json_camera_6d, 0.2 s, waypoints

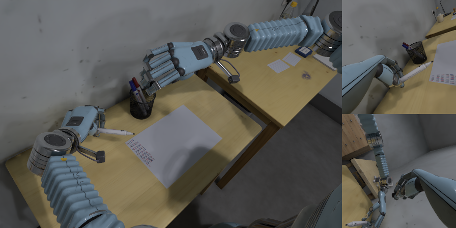R -42 -67 540, -73 44 52, -49 19 -85, 4, tips 17 81 126, 25 102 127, 6 102 127, -11 96 122, -28 99 106. L -228 47 693, 0 54 84, -1 84 -54, 10, tips 16 -75 126, 25 -100 127, 7 -102 128, -11 -94 122, -28 -97 106. Camera 665, 18 -62 -76
{"right": {"position": [-0.042, -0.067, 0.540], "rotation": [0.472, 0.879, -0.076, -0.491, 0.191, -0.850], "gripper": 0.004, "thumb": [0.017, 0.081, 0.126], "index": [0.025, 0.102, 0.127], "middle": [0.006, 0.102, 0.127], "ring": [-0.011, 0.096, 0.122], "little": [-0.028, 0.099, 0.106]}, "left": {"position": [-0.228, 0.047, 0.693], "rotation": [1.000, 0.013, -0.006, -0.015, 0.841, -0.541], "gripper": 0.010, "thumb": [0.016, -0.075, 0.126], "index": [0.025, -0.100, 0.127], "middle": [0.007, -0.102, 0.128], "ring": [-0.011, -0.094, 0.122], "little": [-0.028, -0.097, 0.106]}}

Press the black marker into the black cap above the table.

{"right": {"position": [-0.042, -0.067, 0.540], "rotation": [0.471, 0.879, -0.076, -0.492, 0.191, -0.849], "gripper": 0.000, "thumb": [0.020, 0.096, 0.119], "index": [0.024, 0.089, 0.123], "middle": [0.006, 0.094, 0.124], "ring": [-0.011, 0.096, 0.123], "little": [-0.028, 0.099, 0.106]}, "left": {"position": [-0.216, 0.047, 0.685], "rotation": [0.992, -0.117, -0.039, 0.084, 0.876, -0.476], "gripper": 0.000, "thumb": [0.018, -0.092, 0.119], "index": [0.023, -0.087, 0.124], "middle": [0.006, -0.092, 0.125], "ring": [-0.011, -0.094, 0.123], "little": [-0.028, -0.097, 0.106]}}
